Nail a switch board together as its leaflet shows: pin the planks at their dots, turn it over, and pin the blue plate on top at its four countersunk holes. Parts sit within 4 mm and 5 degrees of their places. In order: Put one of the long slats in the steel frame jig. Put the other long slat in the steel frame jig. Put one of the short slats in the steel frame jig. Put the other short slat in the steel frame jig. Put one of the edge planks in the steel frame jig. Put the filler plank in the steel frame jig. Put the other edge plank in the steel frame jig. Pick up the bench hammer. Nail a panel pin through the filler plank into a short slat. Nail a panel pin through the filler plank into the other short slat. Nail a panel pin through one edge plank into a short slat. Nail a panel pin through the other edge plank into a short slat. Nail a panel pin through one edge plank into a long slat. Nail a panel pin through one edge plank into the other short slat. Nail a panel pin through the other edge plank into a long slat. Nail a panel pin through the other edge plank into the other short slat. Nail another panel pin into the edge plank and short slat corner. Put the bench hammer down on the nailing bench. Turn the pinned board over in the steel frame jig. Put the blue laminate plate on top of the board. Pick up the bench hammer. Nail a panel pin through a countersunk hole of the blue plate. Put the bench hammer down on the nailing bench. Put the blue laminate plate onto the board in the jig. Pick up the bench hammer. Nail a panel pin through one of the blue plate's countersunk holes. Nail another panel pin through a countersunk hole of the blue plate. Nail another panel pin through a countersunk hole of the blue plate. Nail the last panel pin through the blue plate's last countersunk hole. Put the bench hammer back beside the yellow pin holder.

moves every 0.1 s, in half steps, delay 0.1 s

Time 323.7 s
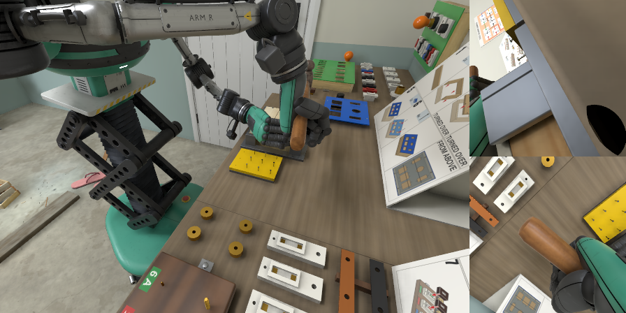C539 R539557331587543476459590510000t515564595i521542563m505540562r490537561l482529561e433510315 L535586373598516487514499599000t517460606i519448607m506457570r490459562l479460556e461577482

R491558492
R494672489e505566504
R492642492i499500500m500500502r500501498
R501450503r500502497
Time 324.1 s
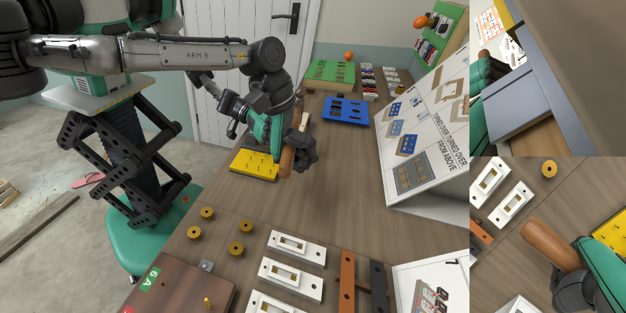C539 R537577329586544474457590509000t515564595i521542563m505540562r490537561l482529561e431515314 L535586374598515487514499599000t517460606i519448608m506457570r490459562l479460556e461577482

R506336511m501499502r500503496
R504392511r500502494
R520496513510498502500i501500500m502497503r500501493
R566520529521496496500i502500500r499501492
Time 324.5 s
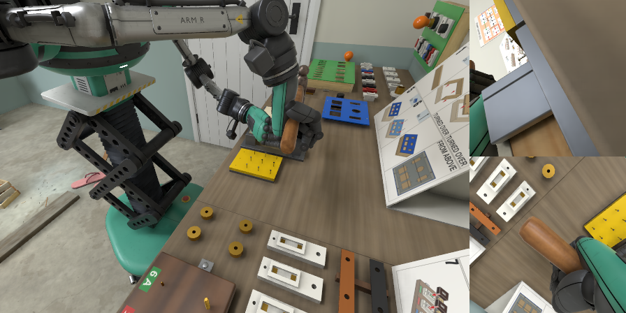C539 R537559330586544475457590509000t515564595i520542563m505541562r491537561l483530561e431510313 L535586374598515487514500599000t517460606i519448608m506457570r490459562l479460556e461577482

R597508549529496493500
R601504557532496492500
R587502551529496493500
R565502537525496493500
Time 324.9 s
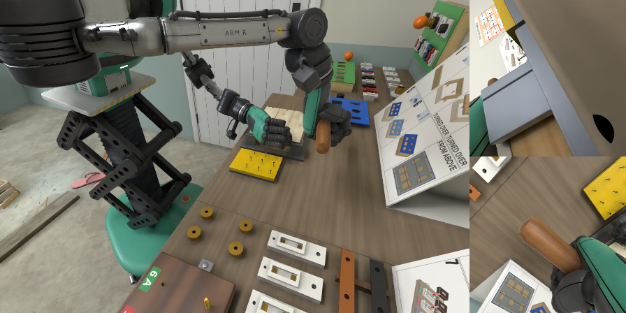C539 R556562340589543484461589522000t515564595i521542564m506540562r490537561l483530561e442514324 L535586374598516486514499599000t517460606i519448607m506457570r490459562l479460556e461577482

R541498522518496495500
R518498510
hold
hold
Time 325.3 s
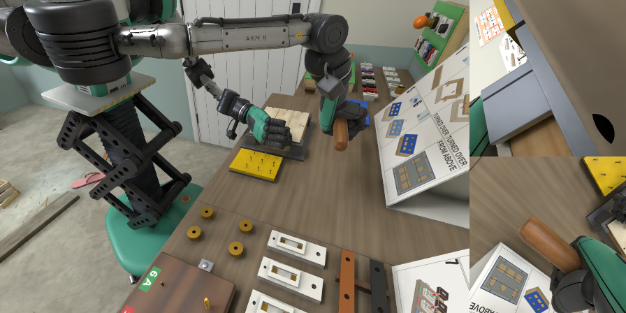C539 R563562344590541489463588528000t515564595i521542564m506540562r490537561l483529561e448517332 L535586374598516487514499599000t517460606i519448607m506457570r490459562l479460556e461577482

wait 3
Lt500499500i500501500
Lt500501500i500499500
Lt500502500i500498500
Lt500503500i500497500
Lt500503500i499497500
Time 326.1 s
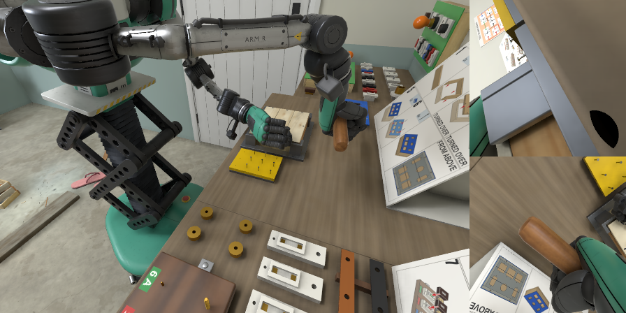C539 R563562344591541489463589528000t515564595i521542564m506540562r490537561l483529561e448517332 L535586374598516487514499599000t516461606i519447607m506457570r490459562l479460556e461577482

Lt501506501i499492500m500500501r500500501l500500501
Lt501508500i498490500m500500502r500500502l500500502
Lt502508501m500500502
Lt502506501i500498501m500500502r500500502l500500502
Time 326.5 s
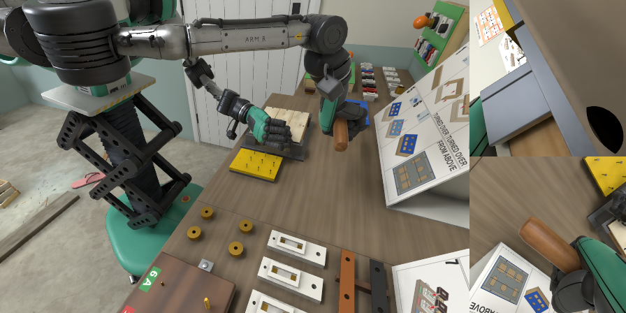C539 R563562344591541489463589528000t515564595i521542564m506540562r490537561l483529561e448517332 L535586373598516487513499599006t516468606i518438607m507457571r490459563l478460557e461577482

Lt502504501m500500502r500500502
Lm500500502
Lt502501500i500501500r500501501l500501501
L499500502t502500499r500501501
L495494502t502499499l501501501
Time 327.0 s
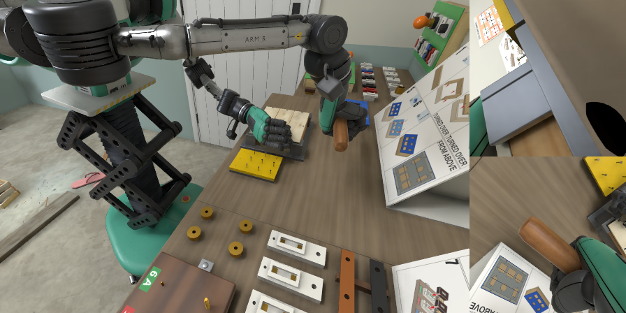C539 R563562344591541489463589528000t515564595i521542564m506540562r490537561l483529561e448517332 L535586373598516487514499599010t517472607i518438608m507457574r490460565l478461559e461577482

L478490506t502498499
L460482511
L453460528499496497500t500498501
L458442545500492496500t499497501
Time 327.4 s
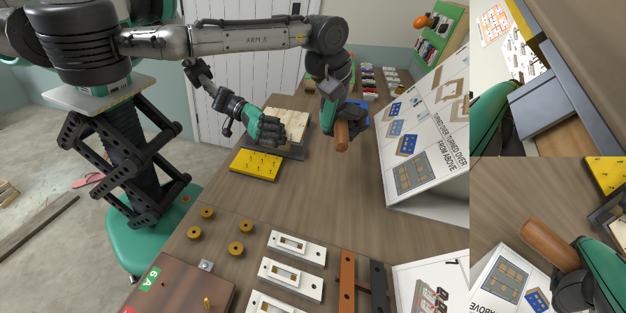C539 R563562344590541489463589528000t515564595i521542564m506540562r490537561l483529561e448517332 L530583375598515487513499599008t519470606i518438608m507457574r490460566l479461560e460578484

L468438549500490496500
L476444546499490497500t499498500
L482456536499492497500
L489468526499494497500
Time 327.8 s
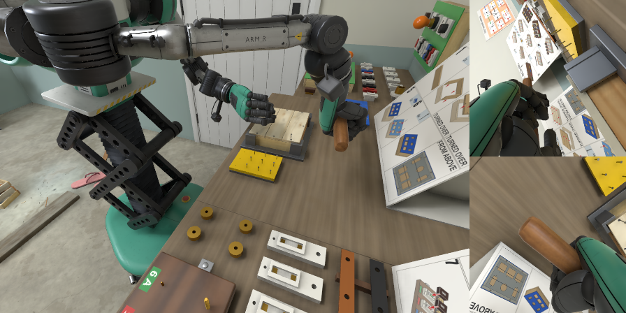C539 R563562344591541489463589528000t515564595i521542564m506540562r490537561l483529561e448517332 L524572385599513493507500600005t518468607i518438608m507457574r490460566l479461560e457577491

L494482515
hold
hold
hold
R464488487504502502500e474486460
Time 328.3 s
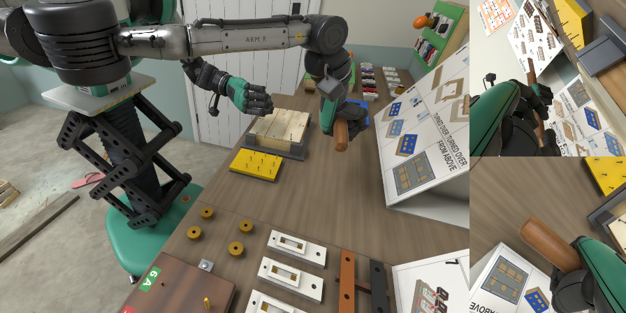C539 R563562344590541489463589528000t515564595i521542564m506540562r490537561l483529561e448517332 L523568387599512495506500600005t518467606i518438608m507457574r490460566l479461560e456577494

R428482471501504503500
R397476455498506504500
R389474454500506504500
R400476459501506503500
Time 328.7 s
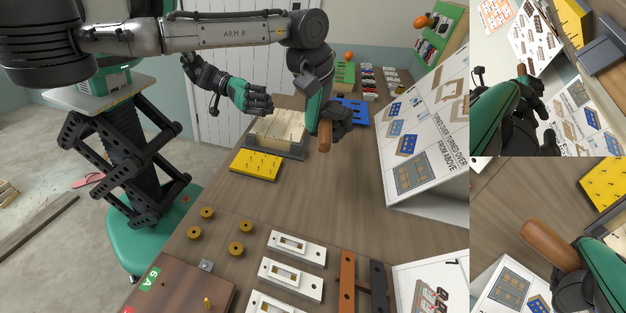C539 R552560339590541486463589526000t515564595i521542564m506540562r490537561l483529561e439514321 L523569387599512495506500600005t518467606i518438608m507457574r490460566l479461560e456577494

R421480470501504503500
R454488484
R482516490498502505500
R496636479465502515500e535530524
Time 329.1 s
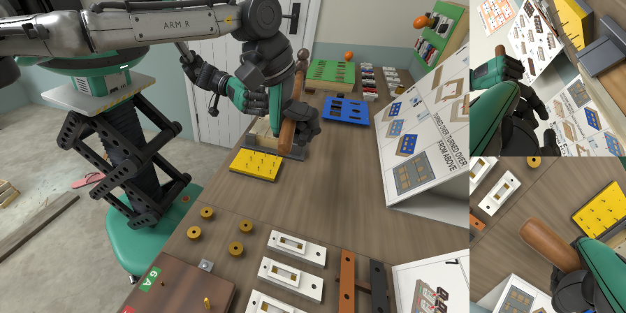C539 R536556332589542482463590525000t515564595i522542564m506540562r490537561l483529561e426512310 L523568387599512495506500600005t518467606i518438608m507457574r490460566l479461560e456577494

R497724468439500524500e565558550
R497572492485498509500i499500500m500500502r499502497e519518512
R500362520541500487500i498499500m499499502r499503497e461460470
R496438505514500493500i497499499e486480487
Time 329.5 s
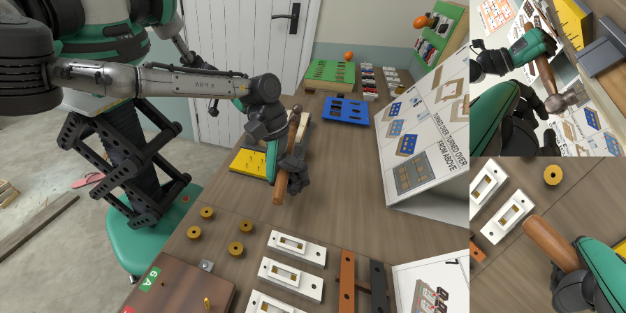C539 R536582328585545472454589505000t515564595i521542564m506540562r491536561l483529560e432518315 L523569387599513495505500600005t518467606i518438608m507457574r490460566l479461560e457577494

R491624485466498513500m500497502r499502495e541542535
R495568496490500509500m501497502r499502494e515524511
R508370521541500487500i501499499m501496502r499501492l502500498e462462468
R502442505514500493500i502500500m501500501r500501497e486480487
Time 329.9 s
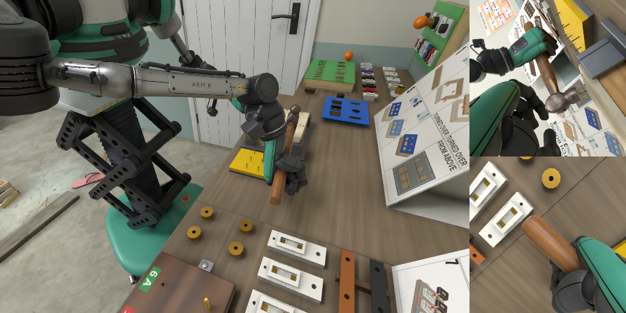C539 R535582328585545472454589505000t515564595i519542564m505540563r490537562l483529560e432519315 L522569387599513495505500600005t518467606i518438608m507457574r490460566l479461560e456577494

R489626484466498513500i503501500m501499502r500501495e543542536
R491562496488500508500i503501500r500502494e515520511
R505370519539500486500m501498502e462464468
R502442505513500495500i501500499m501498502r499501493e486480487
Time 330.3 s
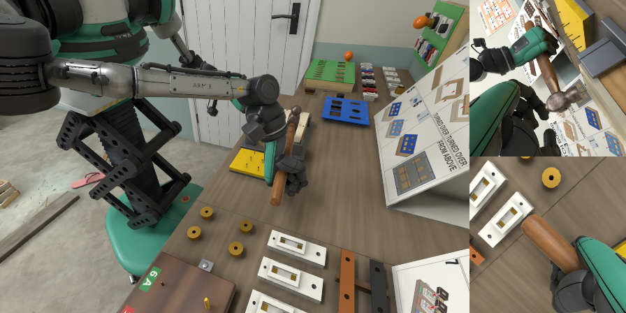C539 R535583328585545472454589506000t515564595i522542564m505540562r491537561l483529560e432519315 L522569387599512495505500600005t518467606i518438608m507457574r490460566l479461560e456577494

R492626483466498513500i499499499m501496503r498501492e543542536
R493566497488498508500i497499499r498501492e515522511
R506370522539500486500i499500500m500500502r500502498e462462468 L504502500
R501440507514500493500i499500500e486478487
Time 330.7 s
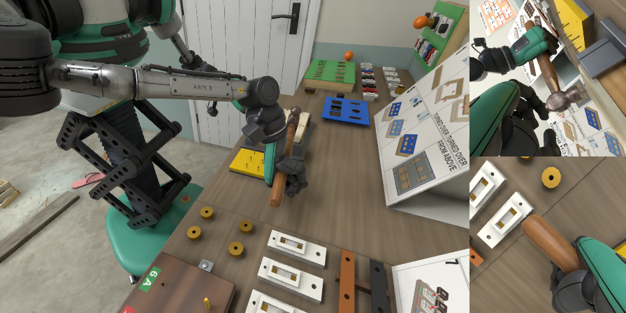C539 R535583328585546472454589506000t515564595i521542564m505540562r490536561l482528559e432519315 L522569387599513495505500600005t518467606i518438608m507457574r490460566l479461560e456577494

R491624485466498513500m500499502r500503497
R493566495488498508500i500499499m501498502
R506370520539500486500m501497502r499502495
R502444505513500495500i501499499m501496502r499501493e488478488
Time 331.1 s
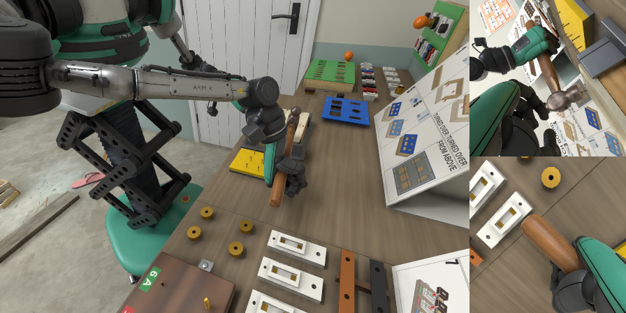C539 R535584328585546472454589506000t515564595i520542564m505540563r491537562l483529560e432519315 L522569387599512495505500600005t518467606i518438608m507457574r490460566l479461560e456577494

R491624485464498513500i501499499r498501492e545536537
R491564496488500508500i501500500m500500502r499501496e515518511
R505352524544502484500m500499502r499502495e457458464
R503326523547500481500i499501499r500502494
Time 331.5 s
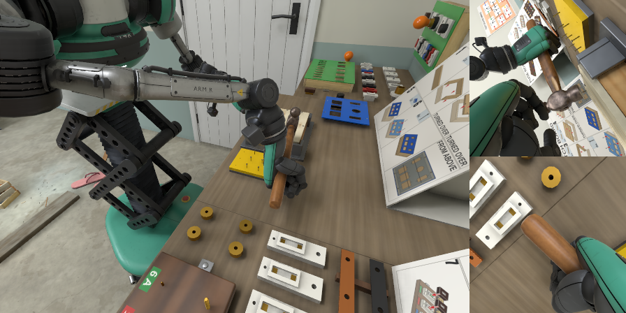C539 R535584328585546472454589505000t515564595i521542564m505540562r490537561l482528559e432519315 L522569387599513495505500600005t518467606i518438608m507457574r490460566l479461560e456577494

R503442514518498493500m501497502r500501492
R540518519504496502500m502496502
R592500540510494498500i499499499r500501492
R614484554517494496500
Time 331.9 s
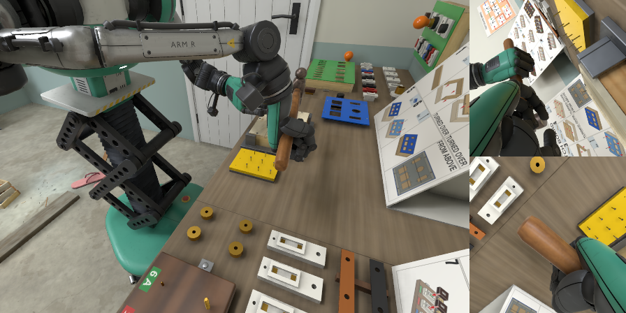C539 R538565332588543480461590521000t515564595i520542563m505541562r490537561l483529559e430514312 L522568387599512495505500600005t518467606i518438608m507457574r490460566l479461560e456577494

R604482552519496497500
R579482543517496496500
R554484530513496495500
R529490515510498498500
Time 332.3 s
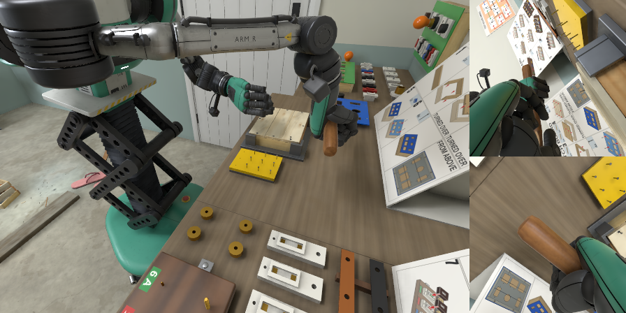C539 R559563342590543487462588527000t515564595i520542563m506541562r490537561l483529559e446516328 L523569387599512495505500600005t518467606i518438608m507457574r490460566l479461560e457577494

hold
R499496502
hold
hold
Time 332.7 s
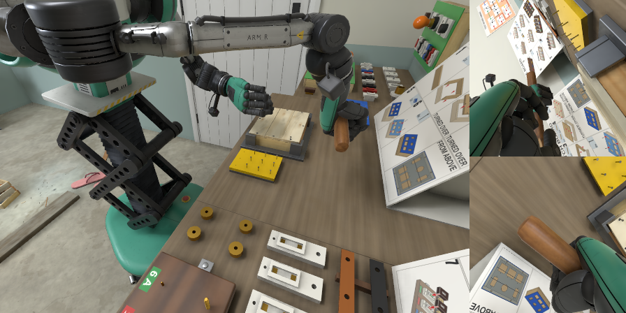C539 R563562343590542489463588528000t515564595i520542563m506541562r490537561l483529559e448516333 L523569387599512495505500600005t518467606i518438608m507457574r490460566l479461560e457577494

hold
hold
R496496500
hold
hold
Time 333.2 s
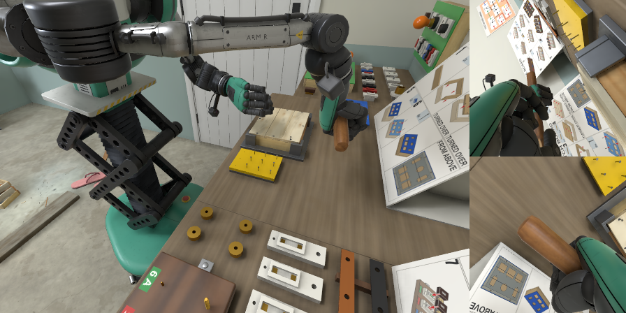C539 R563562344590542489463588528000t515564595i520542563m506541562r490537561l483529559e448516332 L523569387599512495505500600005t518467606i518438608m507457574r490460566l479461560e457577494

hold
R463502484500502500500
R429508467493504501500e444490428
R399514451488504501500
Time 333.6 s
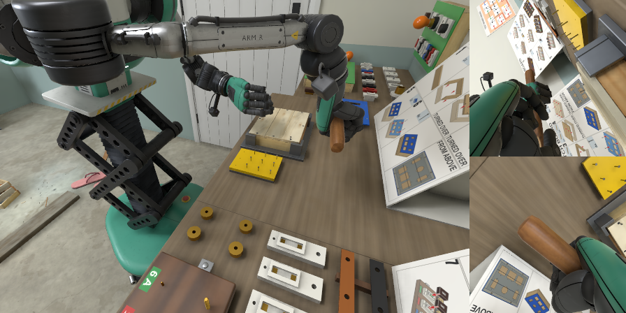C539 R559563342590541487463589526000t515564595i520542563m506541562r490537561l483529559e447516330 L523569387599512495505500600005t518467606i518438608m507457574r490460566l479461560e457577494

R391514450488506501500
R399518456490506502500
R422506468493504501500
R456474485507502499500
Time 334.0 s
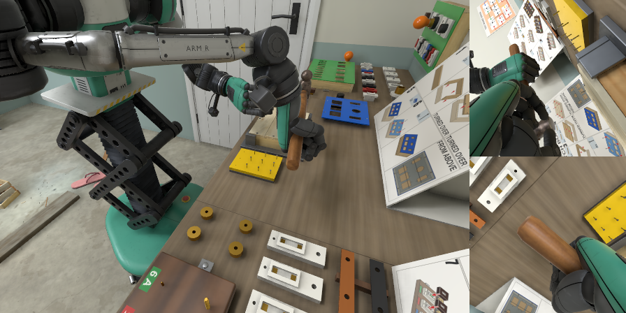C539 R539566332590539479464592517000t515564595i520542563m506541562r490537561l483529559e431514314 L523569387599512495506500600005t518467606i518438608m507457574r490460566l479461560e456577494

R482466496512502499500
R497586486478502510500e529518519
R497702472447500522500e566556553
R497574492485500509500i501500500m500499502r499502497e520520515
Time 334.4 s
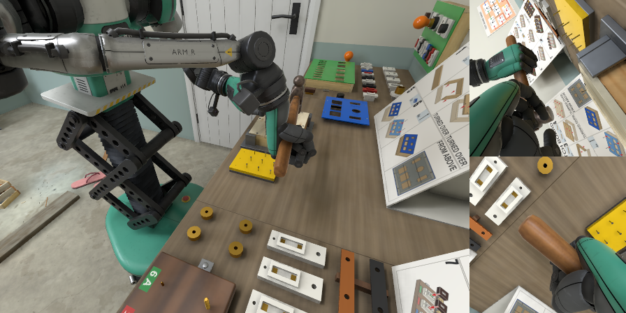C539 R535575329588540474461592508000t515564595i520542563m506540562r490537561l483529559e428514311 L522568387599512495505500600005t518467606i518438608m507457574r490460566l479461560e456577494

R502364520541500487500i502500500r499503497e460460467
R497440507514500493500i503500500e487480485
R492624488467498512500m500497502r499502495e545544537
R495564496490500509500m500496502r498502494e516520514
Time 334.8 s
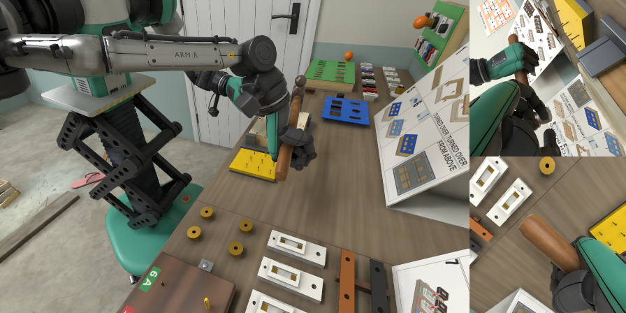C539 R535575329588540474461592508000t515564595i522542564m505541562r490537561l483529560e428514311 L522568387599512495505500600005t518467606i518438608m507457574r490460566l479461560e457577494

R506370520541500487500i500499499r498501493e461460470
R502442505513500495500e488480488
R491624485464498513500i498500500m501500502r501500496e547544538
R492564494488500508500i497500500m501500502r502502495e517522512
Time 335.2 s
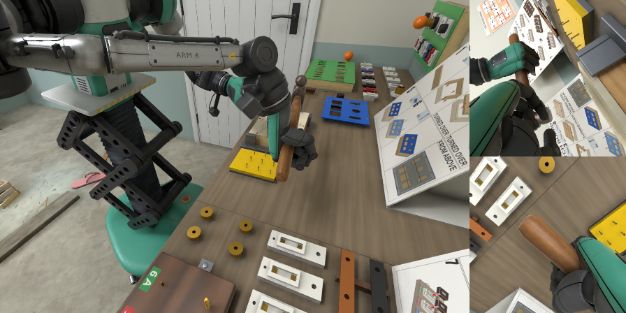C539 R536575329588541474460591509000t515564596i522542564m505540562r489536561l482528559e428514311 L522568387599512495505500600005t518467606i518438608m507457574r490460566l479461560e456577494

R506368520539500486500i497500499m502499502r502502494e460460467
R502440505513500495500e486480487
R493624486464498513500i500500498m502496502r499501493e546546540
R493564495488500508500i501500498r498501493e517522512
